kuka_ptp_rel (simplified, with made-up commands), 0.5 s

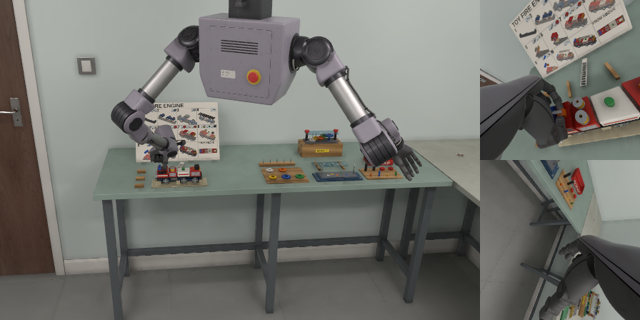R joints -26 41 110 0 -66 6, 321 -551 192, -23 -61 -76, 95 2 -30, 96, tips 15 -12 123, 26 105 124, 5 106 125, -16 106 122, -40 102 103. L joints -45 28 102 -23 -42 85, 200 474 78, 0 0 -100, -69 -72 0, 2, tips 15 -33 108, 22 -56 109, 5 -45 63, -12 -43 55, -28 -41 50. Torso joints 646. Base. Camera -1439 -560 934, 85 35 -39, 38 -92 2

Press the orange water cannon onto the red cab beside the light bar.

L: PTP_REL {A1 -0.41, A2 0.24, A3 0.40, A4 -0.04, A5 -0.13, A6 0.30}
L: GRIP(2.8)
L: SET_thumb({thumb_x -1.5, thumb_y 7.3, thumb_z 2.4})
L: SET_index({index_x 0.0, index_y -9.0, index_z 4.6})
